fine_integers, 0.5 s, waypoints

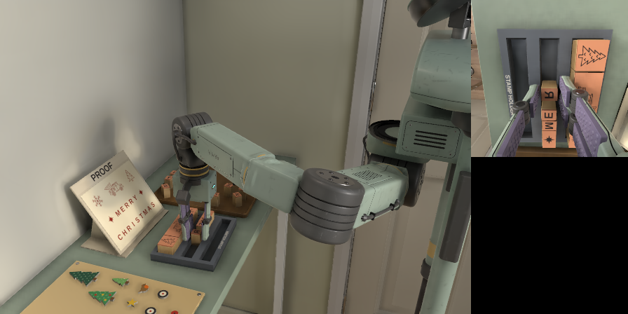R 618 180 41, 0 0 -100, 99 17 0, 28. Base. Camera 170 936 633, 38 -82 -42, -91 -42 0
61754,17979,4140,-20256,-23999,-46,2827,0,0,0

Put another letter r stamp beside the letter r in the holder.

61691,17844,6490,-20259,-24005,-57,2830,-29,17,3
